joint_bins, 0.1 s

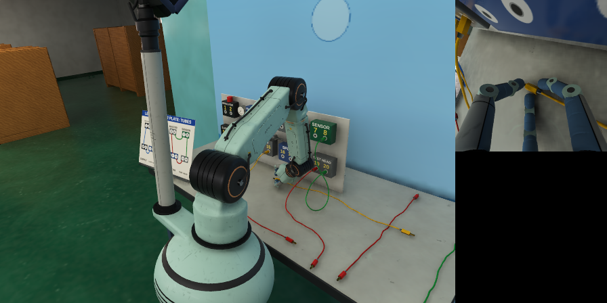R joints -11 59 100 110 42 5, 544 271 19, 30 71 -64, -2 -66 -75, 24, tips 0 -22 147, 19 11 147, -16 6 145. Torso joints 318. Base. Camera -413 -542 738, 57 71 -41, 76 -65 -7

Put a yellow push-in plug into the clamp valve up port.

128 128 128 128 128 128 18 128 132 128 120 123 123 130 126 128 128 128 128 128
